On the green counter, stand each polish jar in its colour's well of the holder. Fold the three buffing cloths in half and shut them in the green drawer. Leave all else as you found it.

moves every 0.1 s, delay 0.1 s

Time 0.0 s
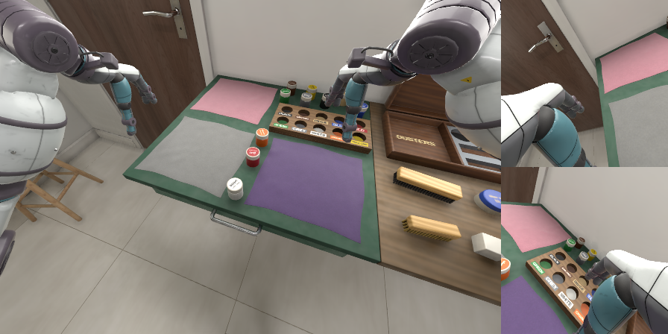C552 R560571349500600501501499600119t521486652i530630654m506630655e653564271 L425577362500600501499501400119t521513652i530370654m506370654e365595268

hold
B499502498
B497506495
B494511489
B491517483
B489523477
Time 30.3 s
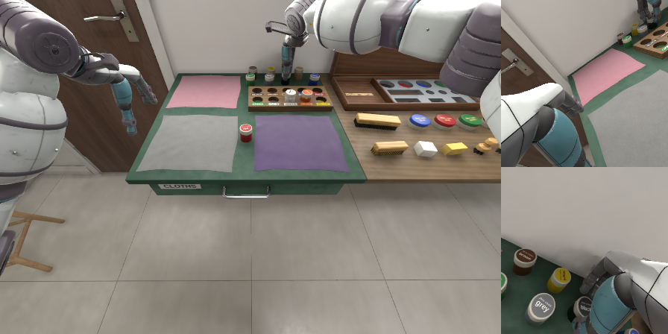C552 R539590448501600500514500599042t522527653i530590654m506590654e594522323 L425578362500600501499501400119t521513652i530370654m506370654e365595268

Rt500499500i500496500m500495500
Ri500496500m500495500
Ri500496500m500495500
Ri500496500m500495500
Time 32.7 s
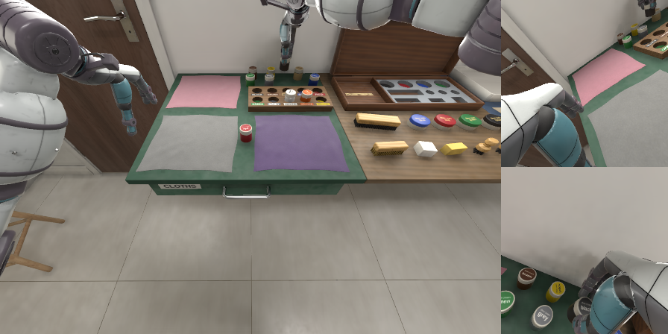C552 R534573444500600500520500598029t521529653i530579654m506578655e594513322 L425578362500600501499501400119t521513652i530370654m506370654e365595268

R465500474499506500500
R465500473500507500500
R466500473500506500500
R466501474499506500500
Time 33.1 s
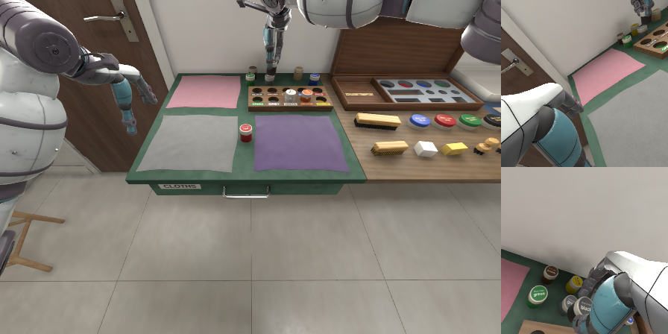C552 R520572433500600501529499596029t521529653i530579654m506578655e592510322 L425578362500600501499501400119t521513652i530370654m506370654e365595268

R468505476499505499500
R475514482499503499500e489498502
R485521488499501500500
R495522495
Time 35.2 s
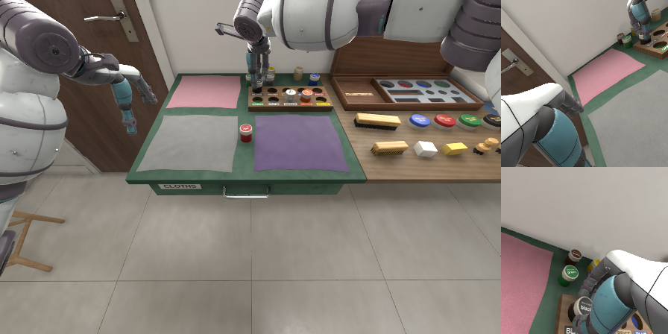C552 R509586424500600500534500594029t521529653i530579654m506578655e587512324 L425578362500600501499501400119t521513652i530370654m506370654e365595268

R500505500
R500505500
hold
hold
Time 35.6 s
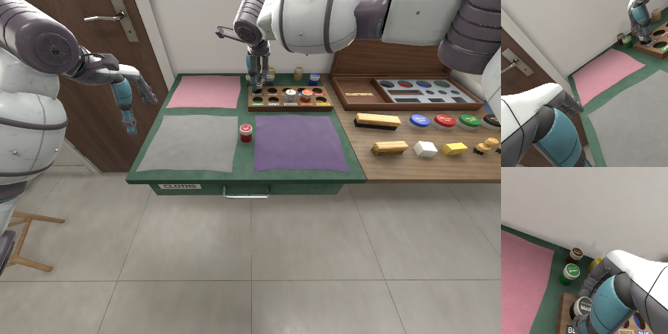C552 R509588424500600500534500594029t521529653i530579654m506578654e587514324 L425578362500600501499501400119t521513652i530370654m506370654e365595268

R500500500
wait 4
Rm500494498
Rt501509499i500495499m500496499
Rt500502500i500499500m500499500
Rt500499500i500501500m500501500
hold
Rt500499500i500501500m500501500
Ri500501500m500501500
Rt500496500i500504500m500504500
Rt500495500i500509500m500510500
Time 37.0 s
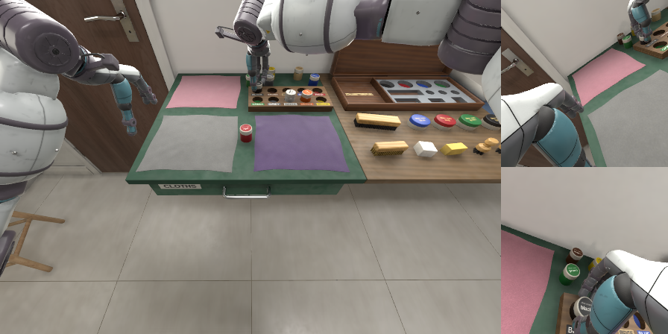C552 R509588423500600500534500594033t521527653i530581655m506580655e587513324 L425578362500600501499501400119t521513652i530370654m506370654e365595268

Rt500496500
Rt500500499m500506500
Rt500502500
Rt500503500
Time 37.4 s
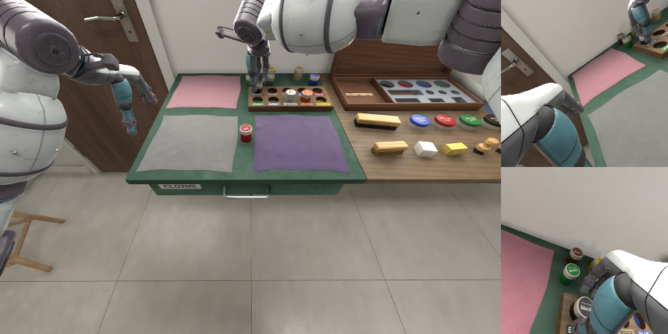C552 R509588423500600499534500594045t521524653i530589655m506590655e587514324 L425578362500600501499501400119t521513652i530370654m506370654e365595268

Rt500503500
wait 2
R500498500
R500495500
R500492500
R500490500t500498500i500502500m500502500
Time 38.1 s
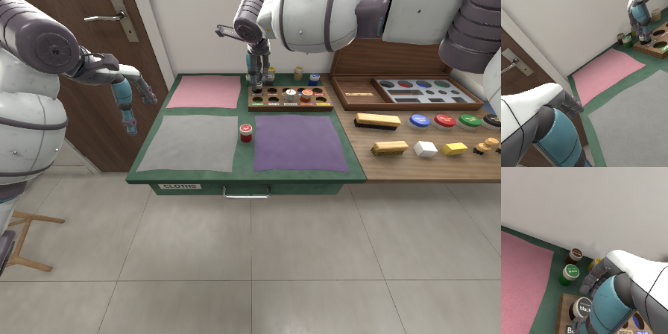C552 R509586423500600500534500594043t521526653i530589655m506590655e587513324 L425578362500600501499501400119t521513652i530370654m506370654e365595268

R500488500t500497500i500503500m500503500
R500486501500501499500
R499485504500503500500
R497486509500505500500
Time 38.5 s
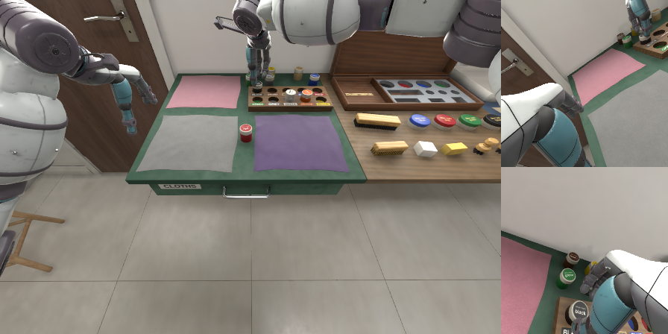C552 R509582424501600500535500594048t521524653i530592655m506592655e587511323 L425578362500600501499501400119t521513652i530370654m506370654e365595268

R496490514500508500500
R494494516500511499500
R494497518500515499500
R494498519501517500500
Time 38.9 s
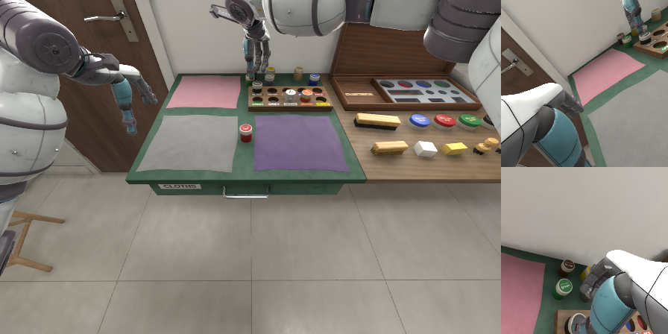C552 R507578429500600499546501589049t521524653i530592655m506592655e580510325 L425578362500600501499501400119t521513652i530370654m506370654e365595268

R494499519501518500500
R495499518501518499500
R494500518501518499500
R494501518501517499500
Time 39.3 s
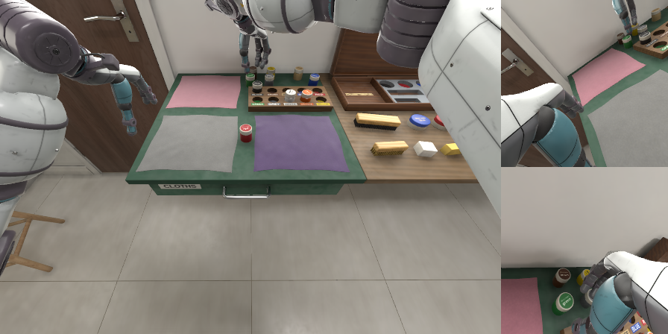C552 R505577437500600499567501575049t521524653i530592655m506593655e564513328 L425578362500600501499501400119t521513652i530370654m506370654e365595268

R494504517501516499500
R495508515501514499500
R497515510501511499500e461525499
R499518505501507499500e477524500
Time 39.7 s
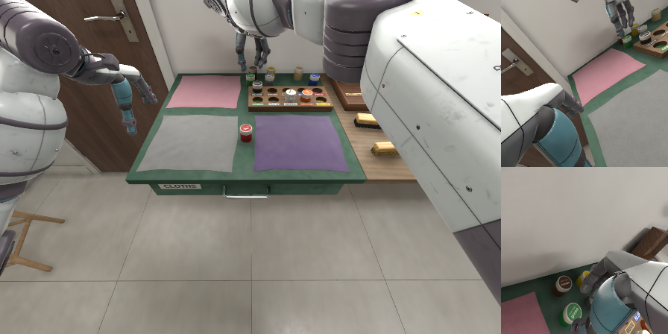C552 R503579443499600500581501559049t521524653i530592655m506593655e544518328 L425578362500600501499501400119t521513652i530370654m506370654e365595268

R501520501e492522501
R501517501e499515501
R500514500
R499512500
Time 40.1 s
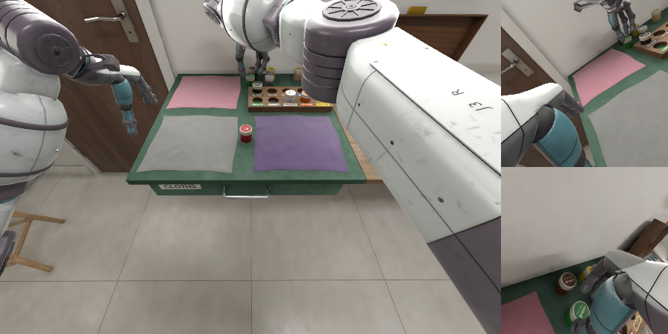C552 R503586444500600500583500555049t521524653i530592655m506593655e538527328 L425578362500600501499501400119t521513652i530370654m506370654e365595268

R500508501
R501506500
hold
R500501500
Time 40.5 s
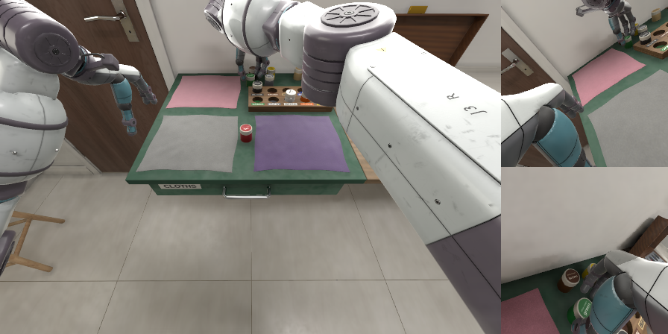C552 R503589444500600500583499556049t521524653i530592655m506593655e539529328 L425578362500600501499501400119t521513652i530370654m506370654e365595268

hold
Rt500504500i500496500m500496500
Rt500505500i500495500m500494500
Rt500505500i500495500
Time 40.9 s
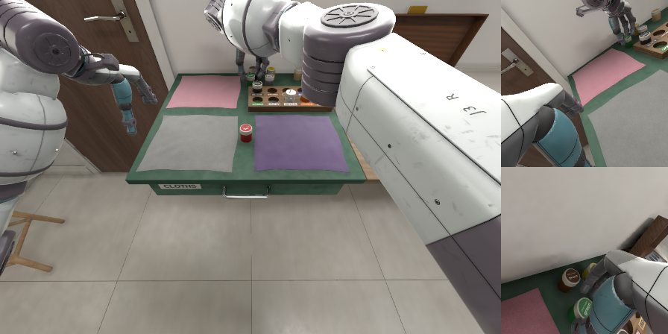C552 R503589444500600500583499556045t521525653i530591655m506591655e538529328 L425578362500600501499501400119t521513652i530370654m506370654e365595268

Rt500499500i500495500m500494500
Ri500495500m500494500
Ri500495500m500494500
Ri500495500m500494500
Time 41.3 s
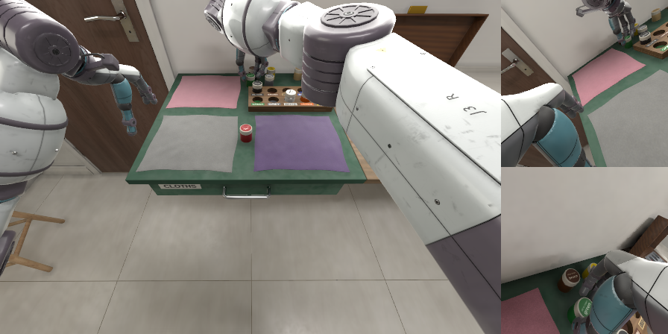C552 R502589444500600500583500556038t521525653i530584655m506583655e538529328 L425578362500600501499501400119t521513652i530370654m506370654e365595268

Ri500495500m500494500
Ri500495500m500494500
Ri500495500m500494500
Ri500495500m500500499
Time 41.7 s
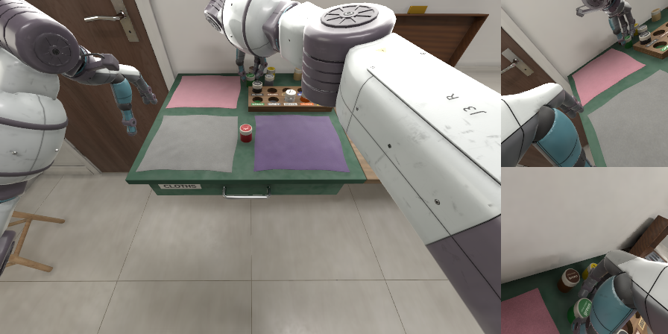C552 R503589444500600500583499556033t521525653i530578655m506577655e538529328 L425578362500600501499501400119t521513652i530370654m506370654e365595268

Ri500494500
Rt500503500i500499500m500498499
Rt500508499i500497498m500495499
Rt501511499i499496498m500494499
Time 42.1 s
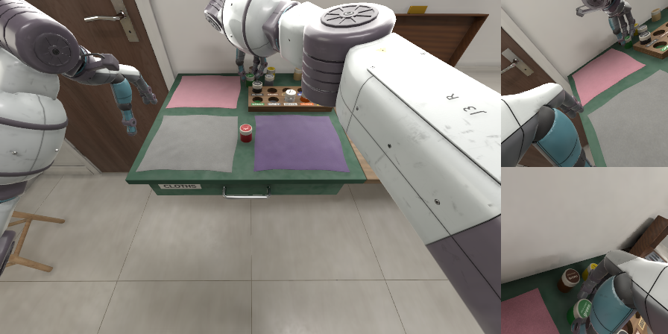C552 R503589444500600500583499556032t521524653i530576655m505576654e538529328 L425578362500600501499501400119t521513652i530370654m506370654e365595268

Rt501512498i499494498
Rt501512498
Rt500512498i500493498
Rm501495498
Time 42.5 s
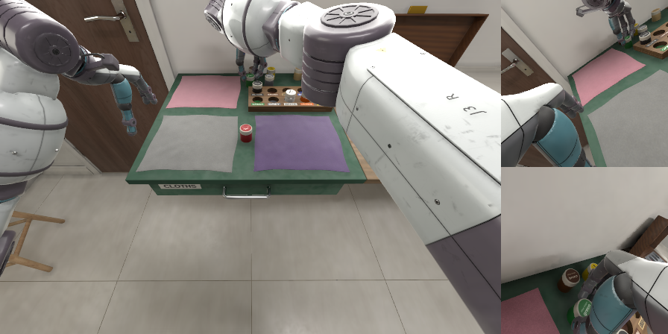C552 R502589444500600500583499556029t522526653i530575655m505575655e538529328 L425578362500600501499501400119t521513652i530370654m506370654e365595268

hold
hold
R500495500
R500488500
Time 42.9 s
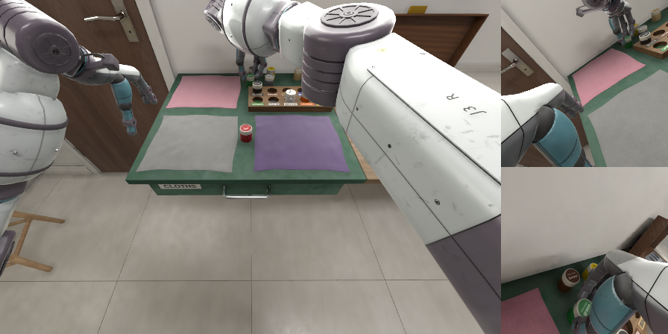C552 R502589444500600500583499556029t522526653i530575655m506575655e538529328 L425578362500600501499501400119t521513652i530370654m506370654e365595268

R500478500
R500471499
R501465497t500512498m500494498
R502465492t500514498i500492498
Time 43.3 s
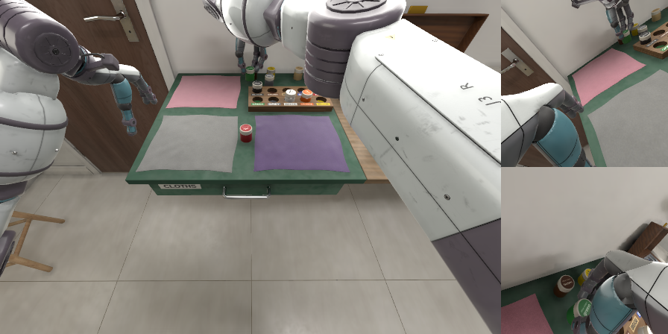C552 R502581443500600501583499556029t522526653i530575655m506575655e539525328 L425578362500600501499501400119t521513652i530370654m506370654e365595268

R504473480t500515497i500492497
R506486467m501493497
R509496459i499492497
R509499457
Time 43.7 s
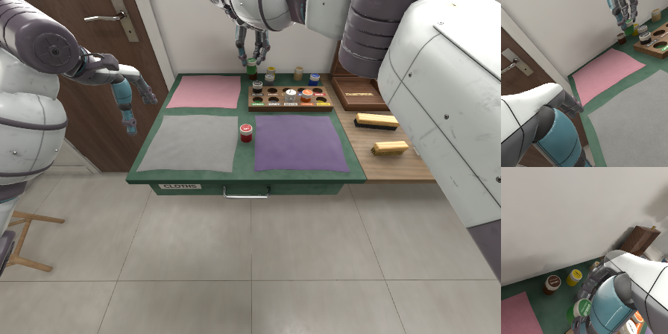C552 R504571434501600502583498556029t522526653i531575654m506575655e552517328 L425578362500600501499501400119t521513652i530370654m506370654e365595268

R508500458
R507501458
R507504459
R507508462
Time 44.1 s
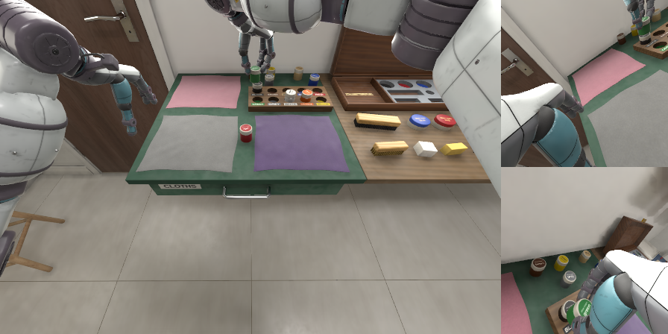C552 R508572417500600502583498556029t522526653i530575654m506575655e571514327 L425578362500600501499501400119t521513652i530370654m506370654e365595268

R505516473
R502524485498501500500
R500525495
R500519499
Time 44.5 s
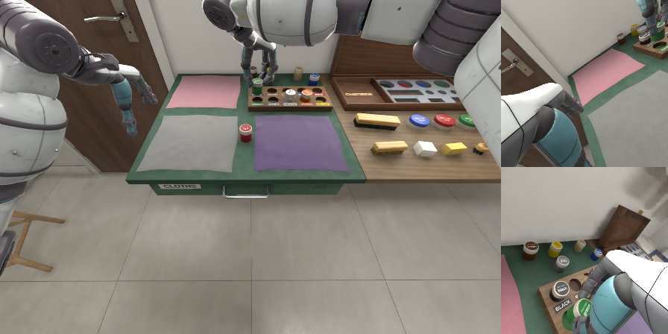C552 R509578408500600501583499555029t522526653i530575654m506575655e580515326 L425578362500600501499501400119t521513652i530370654m506370654e365595268

R500509500499500500500
hold
hold
hold
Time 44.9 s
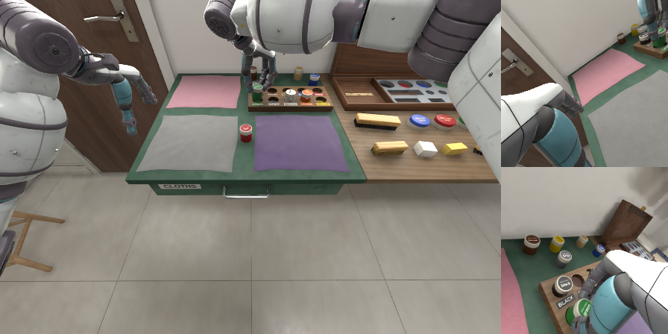C552 R509582408500600500583500555029t522526653i530575654m506575655e580518326 L425578362500600501499501400119t521513652i530370654m506370654e365595268

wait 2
R502501500
R502503500
R502505500
R500505500
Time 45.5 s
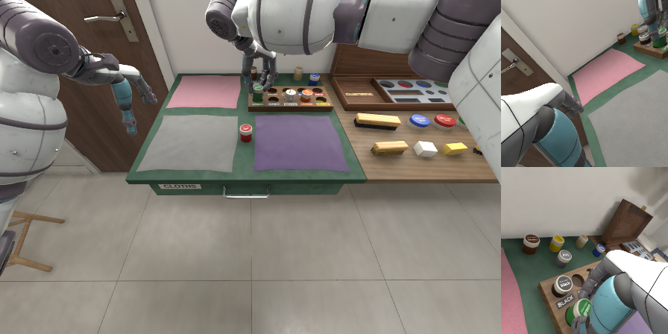C552 R510583408500600500583500555029t522526653i530575654m506575655e580518326 L425578362500600501499501400119t521513652i530370654m506370654e365595268

R500505500
R500506500
R500506500
R500506500
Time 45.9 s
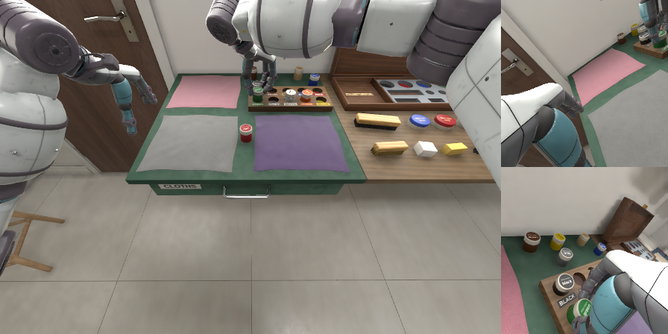C552 R510585408500600500583500555029t522526653i530575654m506575655e581519326 L425578362500600501499501400119t521513652i530370654m506370654e365595268

R500505500
R500505500
R500505500
R500504500
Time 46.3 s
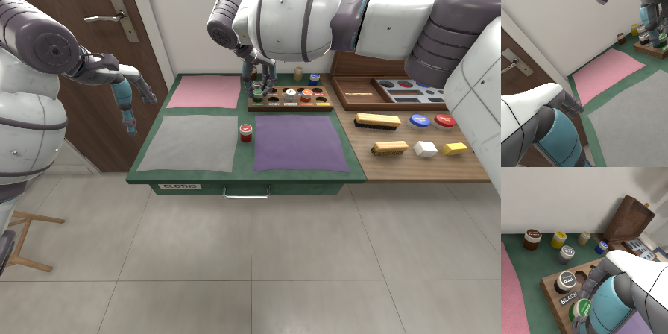C552 R510587408500600500583500555029t522526653i530575654m506575655e580520326 L425578362500600501499501400119t521513652i530370654m506370654e365595268

hold
R500500500
hold
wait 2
Rt499515497i500493498m500493497
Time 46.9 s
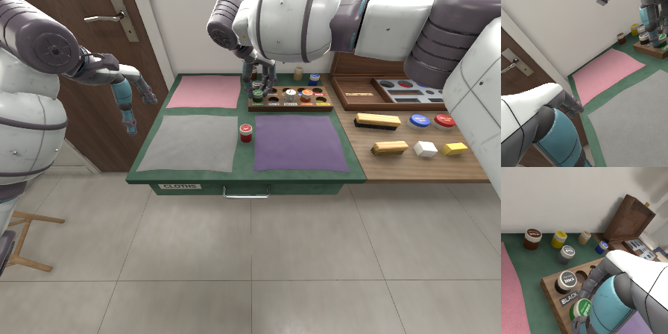C552 R510588408500600500583500555029t522526653i530575654m506575655e580521326 L425578362500600501499501400119t521513652i530370654m506370654e365595268

hold
Rt499508499i500496499m500496499
Rt500501500i500499500m501500500
Rt500499500i500501500
Rm500501500
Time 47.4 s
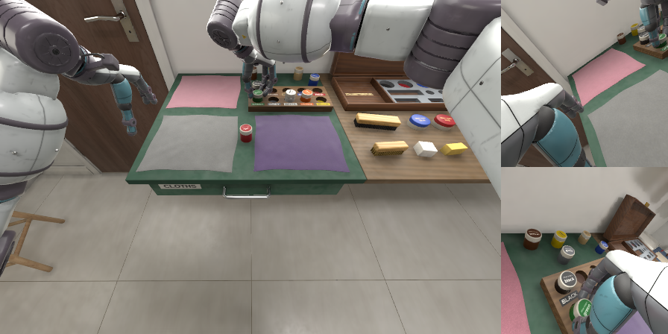C552 R510587408500600500583500555030t522525653i530575654m505575655e580521326 L425578362500600501499501400119t521513652i530370654m506370654e365595268

Rt500499500i500501500m500501500
Ri500501500m500502500
Rt500496500i499505500m500505500
Rt500494499i499513499m500511499
Rt500497500i500512500m500511500
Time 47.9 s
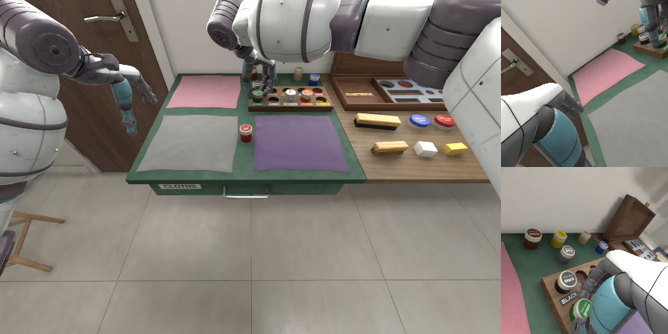C552 R510588408500600500583500555035t522523653i530578654m506578655e580521326 L425578362500600501499501400119t521513652i530370654m506370654e365595268

Rt500501500i500508500m500508500
Rt500503500
Rt500504500
Rt500504500
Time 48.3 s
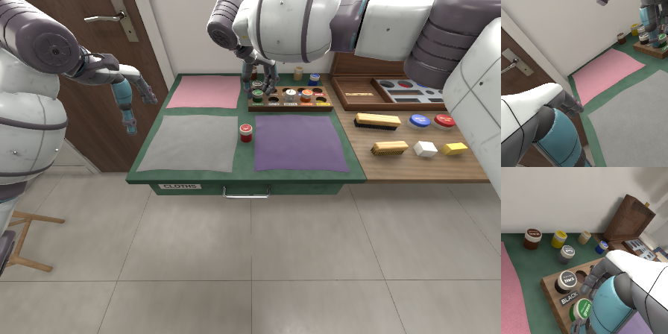C552 R510588408500600500583500555046t522523653i530589654m506589655e580521326 L425578362500600501499501400119t521513652i530370654m506370654e365595268

hold
Rt500503500
hold
hold
R500492500
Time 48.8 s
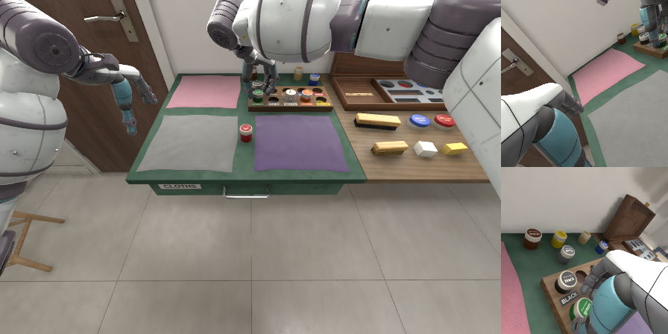C552 R510588408500600500583500555044t522525653i530589654m506589655e580521326 L425578362500600501499501400119t521513652i530370654m506370654e365595268

R501483501
R503473508
R507472517500502500500t499498500i500503500m500503500
R511480531500504500500
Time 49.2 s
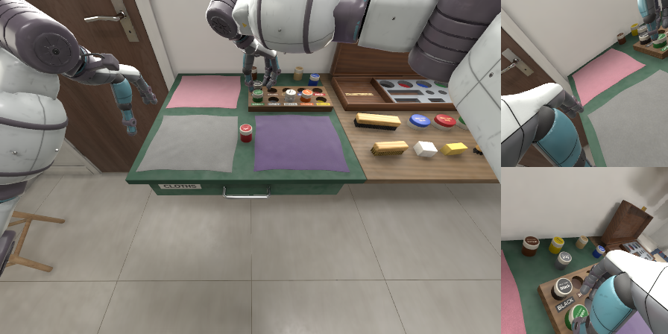C552 R510580410500600500584500555043t522526653i530589654m506589655e580518326 L425578362500600501499501400119t521513652i530370654m506370654e365595268

R515491542500505500500
R517498549500505500500t500499500
R518499550501506500500
R517501549501506500500
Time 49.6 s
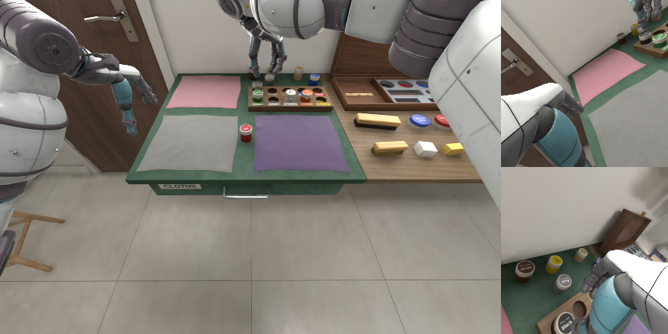C552 R517576426500600499587501549048t521524653i530592654m506592655e572517327 L425578362500600501499501400119t521513652i530370654m506370654e365595268

R516506546502506500500
R511520533502504499500
R506533518502502499500
R502534506
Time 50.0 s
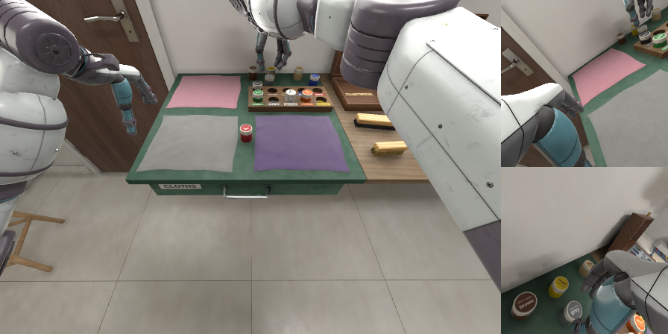C552 R522580442499600499590501543048t521524653i530592654m506592655e554522329 L425578362500600501499501400119t521513652i530370654m506370654e365595268

R501526502
R500513500
hold
hold
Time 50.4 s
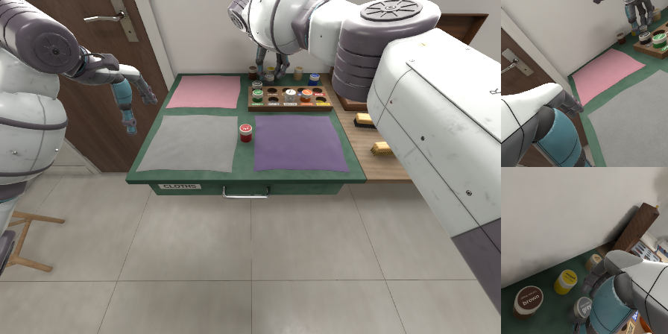C552 R522589443500600500591500543048t521524653i530592654m506592655e552528329 L425578362500600501499501400119t521513652i530370654m506370654e365595268

R500500500
Rt500502500i500499500m500498500
Rt500505500i500496500m500494500
hold
Rt500504500i500496500m500494500
Rt500499500i500496500m500494500
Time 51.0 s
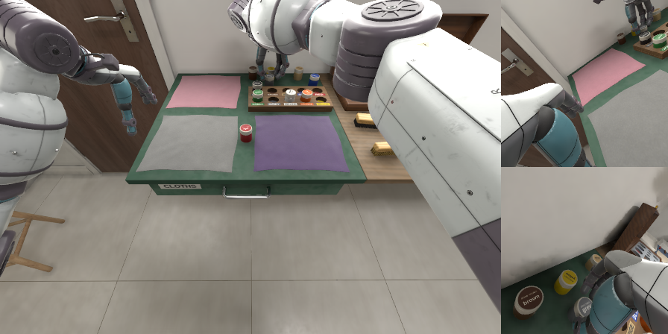C552 R522589443500600500590500543041t521527653i530589654m506588655e553528329 L425578362500600501499501400119t521513652i530370654m506370654e365595268

Ri500496500m500494500
Ri500496500m500494500
Ri500496500m500494500
Ri500496500m500494499
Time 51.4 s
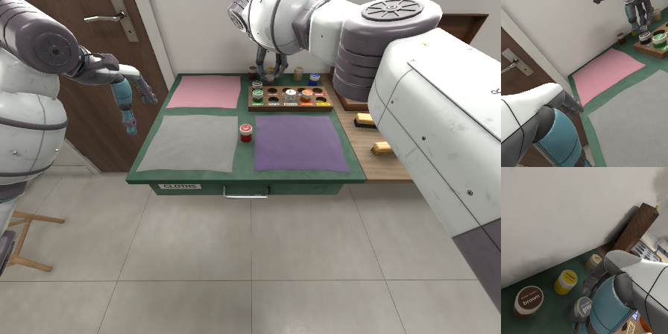C552 R522589443500600500590500543036t521527653i530584654m506581655e553528329 L425578362500600501499501400119t521513652i530370654m506370654e365595268

Ri500496500m500500499
Ri500496500
Ri500496500
Ri500496500
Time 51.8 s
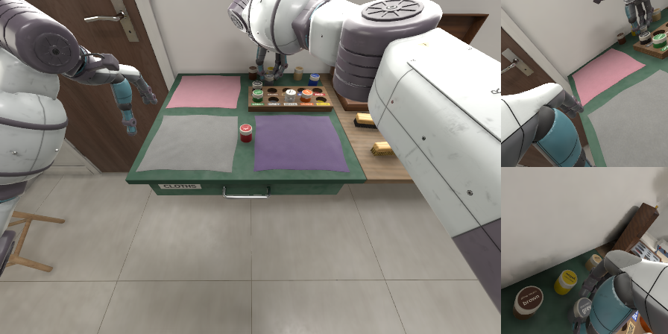C552 R522589443500600500590500543034t521526653i530580654m506579654e553528329 L425578362500600501499501400119t521513652i530370654m506370654e365595268

Rt500504500i500499500
Rt500508499i500498499m500498500
Rt500509499i500498499
Ri500495499m500497500
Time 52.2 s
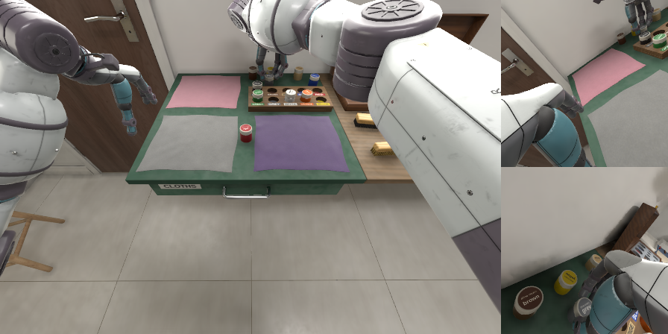C552 R522589443500600500590500543032t521527653i530579655m506579654e553528329 L425578362500600501499501400119t521513652i530370654m506370654e365595268

Rt501509499i500494499m500497499
Rt501510498i500493498m500496498
hold
Rm500497499
hold
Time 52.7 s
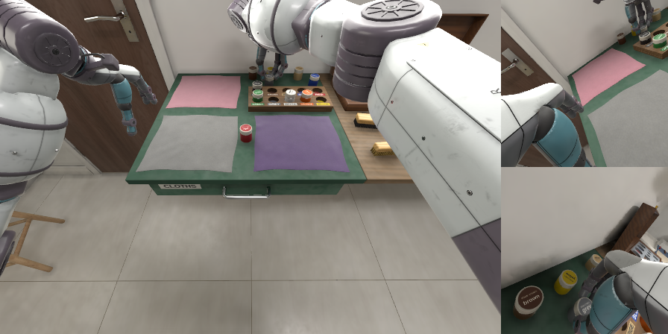C552 R522589443500600500590500543030t521528653i530578654m506578654e553528329 L425578362500600501499501400119t521513652i530370654m506370654e365595268

R500498500
R500495500
R500490500
R500485500
